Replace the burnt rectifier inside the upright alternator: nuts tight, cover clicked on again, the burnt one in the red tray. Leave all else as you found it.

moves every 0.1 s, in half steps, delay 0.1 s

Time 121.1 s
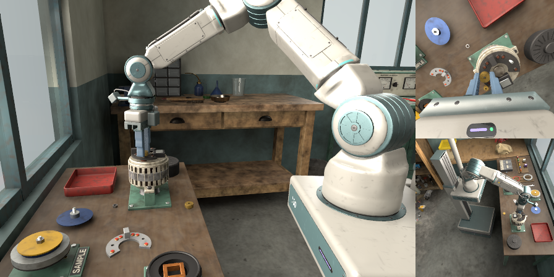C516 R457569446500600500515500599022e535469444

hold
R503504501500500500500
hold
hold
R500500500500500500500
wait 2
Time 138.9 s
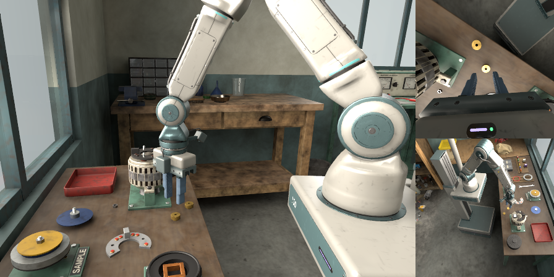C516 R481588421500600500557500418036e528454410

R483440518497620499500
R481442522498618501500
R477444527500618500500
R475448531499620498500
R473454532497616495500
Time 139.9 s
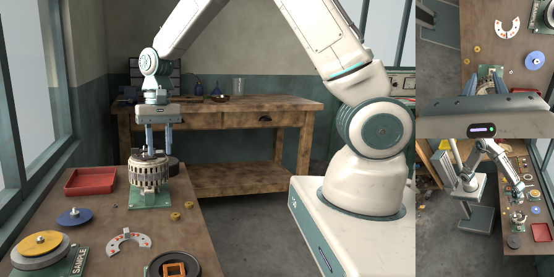C516 R470564434503599486403499474036e527453403

R466482525463580503500
R464484526464580507500
R464486529466578513500
R462488530469576518500
R462490533473574520500
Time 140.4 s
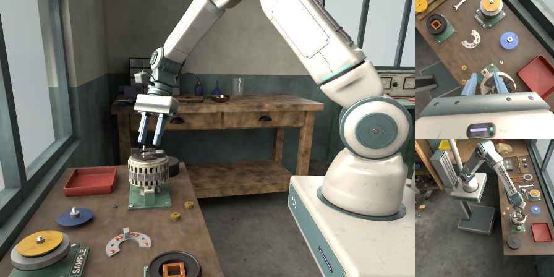C516 R461559440480589460411500546036e526457414

R462490533475572524500
R461494535479570526500
R464498536484570527500
R470504532489562527500
R479508526493552522500
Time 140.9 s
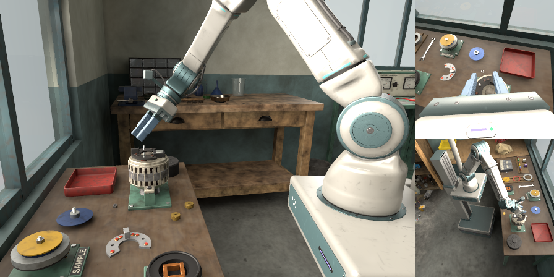C516 R451558449438572470457500590036e531455419

R488506518496534515500
R496502508
R498500501
hold
R500502500500500500496
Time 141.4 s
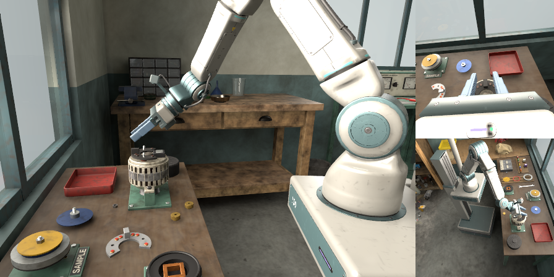C516 R448559453424564485481500598036e533455420

R502518499
R502538499502500499500
R500546500
R500538500
R500522500
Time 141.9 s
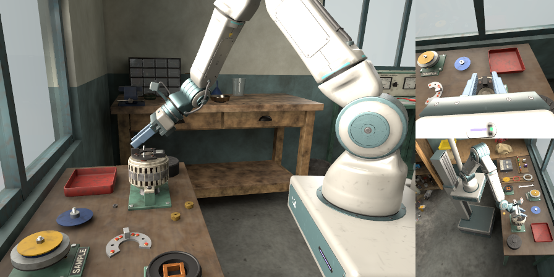C516 R449565453425564486481500598032e530458422

hold
hold
hold
R500500500500500500468
hold
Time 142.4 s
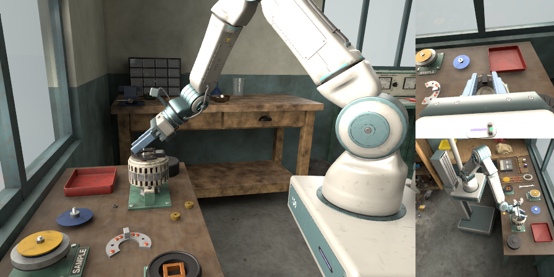C516 R449568453425564486481500598032e529459423

hold
hold
R500492500
R500476500
R498460501500504500500
R490452507500512500500
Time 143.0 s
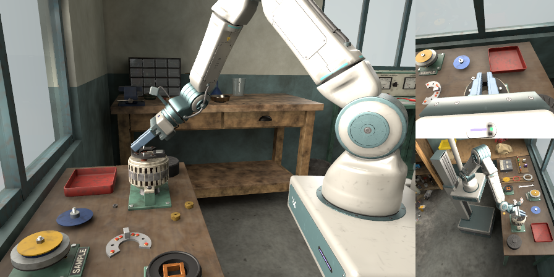C516 R449566453425564485481500598011e530458422

R472452519500526500500
R443460533500542500500
R418472550500556500500
R400490559500564500500
R398510563500568500500
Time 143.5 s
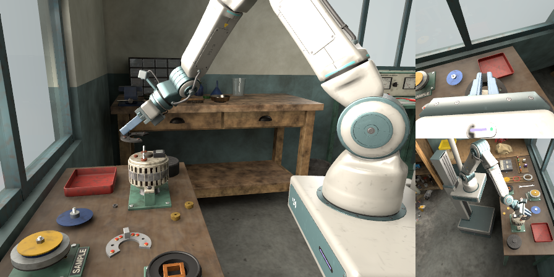C516 R435556461424564511515500599011e527456415

R404532561500568500500
R412554556500568500500
R424574548500568500500
R439588538500568500500e384640416
R458598528500566500500e409642443
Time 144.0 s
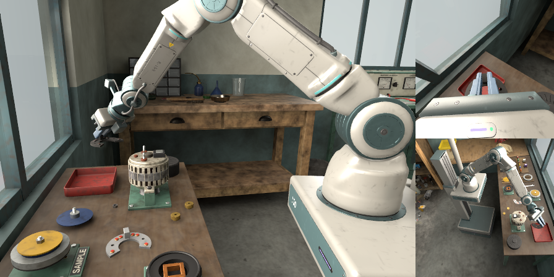C516 R413568476444565551568500573011e499482398

R477596520503560501500e434628476
R493584512503548501500e459600496
R500558507501534502500e477568508
R502530503500518500500
hold
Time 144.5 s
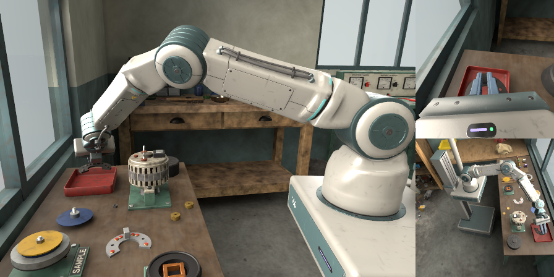C516 R409587479469564570592500540011e489503396

hold
hold
R500520500
R500538500e496522508
R500548500499500503500e494528509
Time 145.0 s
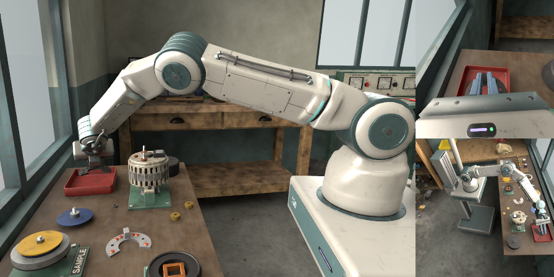C516 R409589480471564571593500538011e489505397

R500540500e493526504
R502534499e493526500
R500524500e494520499
R500514500e497512499
Re500504500
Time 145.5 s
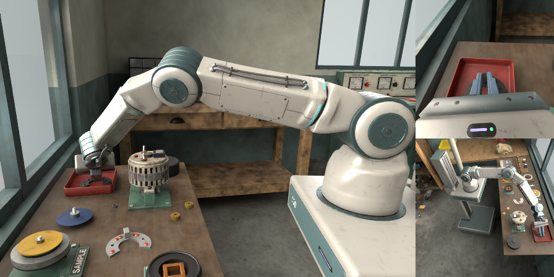C516 R409599480471564571593501538011e487512397

hold
hold
R500500500500500500500
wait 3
R500500500500500500521
hold
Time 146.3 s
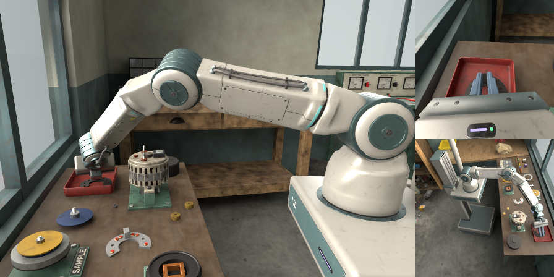C516 R409599480471564571593500538011e487512397

hold
hold
R500498500
R500484500
R503464501497500499500
R503444498491494497500
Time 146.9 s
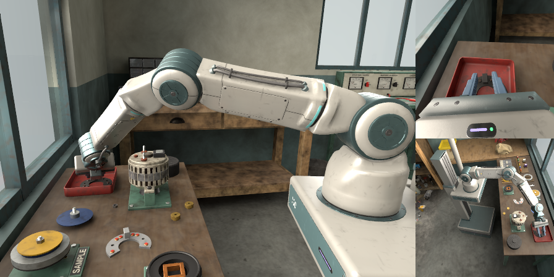C516 R409598480471564571593500538032e487511397

R504434492484484494500
R511426476477472487500
R522422454469462482500
R534430435467450476500
R542448422469442475500
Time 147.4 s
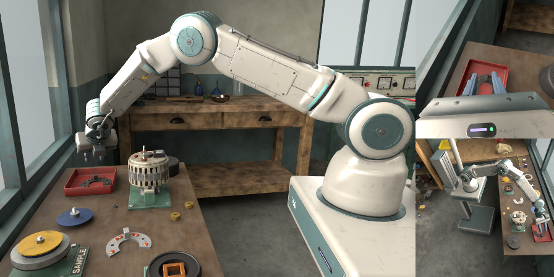C516 R412580473465579551582500557032e503483415

R544472414475434473500
R545486415480430473500
R545498420483424471500
R546504424486420471500
R546510429492416469500
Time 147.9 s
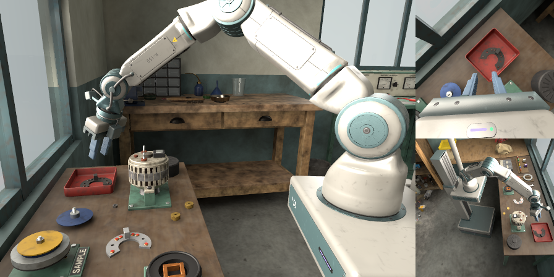C516 R424574452468594513534499594032e519476435

R544514432497414471500
R544516435500412471500
R543518438506410472500
R541516446510412475500
R536516450512418478500
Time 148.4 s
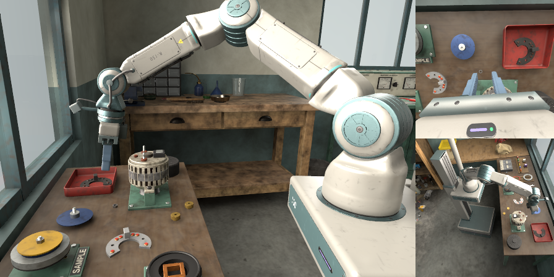C516 R434577437488599497466499594032e520480440

R535516451508426487500
R537520444506430494500
R546526431502422499500
R552534415502408499500
R556540408500400500500
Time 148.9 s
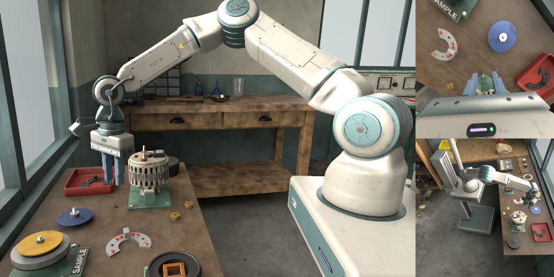C516 R444582422500600500413500549032e519480440

R558544406500398500500
R549544422500412500500
R538540441500430500500
R520524465500458500500
R508510487
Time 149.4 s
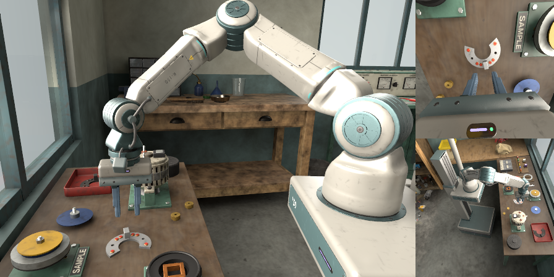C516 R457593401499600500406499467032e518483440

hold
hold
hold
hold
R493518497501498497500
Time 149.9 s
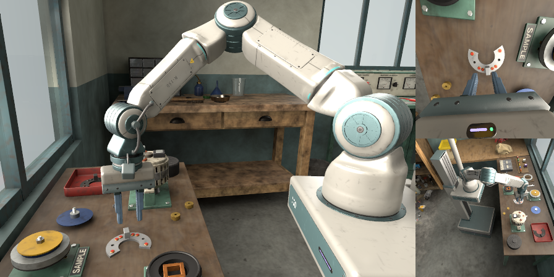C516 R458594400499600500407499464032e517483440

R487536494501496497500
R487542494
R494534499500498500500
R500518500
R500508500
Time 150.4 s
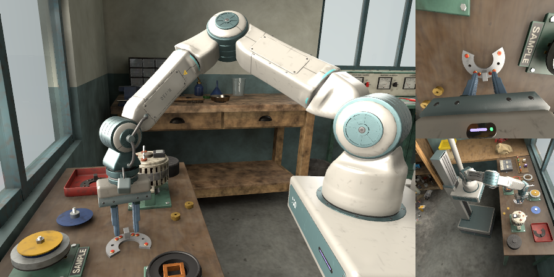C516 R456602399501600500407501462032e513489440

hold
hold
R500498500500500500468
hold
hold
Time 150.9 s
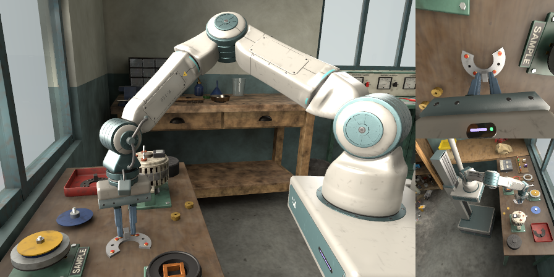C516 R456602399501600500407501462011e513489440

hold
R500496500
R500480500
R500458500499500503500
R496430501498500518500
R492406506500498536500
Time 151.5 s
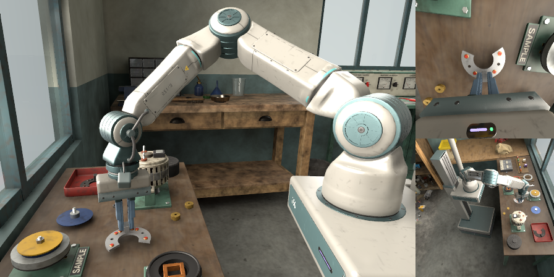C516 R455594399496600500408496462011e517483440

R486392512511492550500
R485390517526482557500
R486396519536466555500e576390426
R487400523538454549500e576416445
R484404527521446546500e587444486
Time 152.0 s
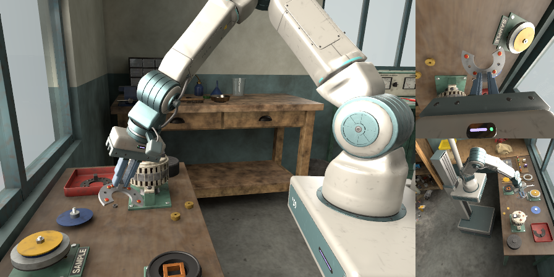C516 R452570403454588512424468443011e533460429

R484410527500438540500e600472535
R489418531480434535500
R490426535468432528500
R490434554473432518500e541516547
R493444572489432509500e501510516
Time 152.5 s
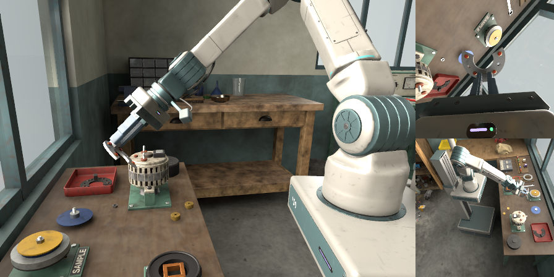C516 R449548411432567471478444420011e556453437

R497470583519440492500e467496479
R500494587548452478500e446486447
R501510581566462469500
R501518578568466465500
R500530584562472456500
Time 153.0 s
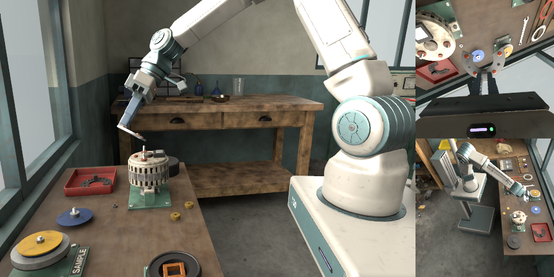C516 R449545432461586468511470405011e548452430

R501544588556480446500
R499560582540490452500
R499572568525496465500
R500568543511500481500
R498552518
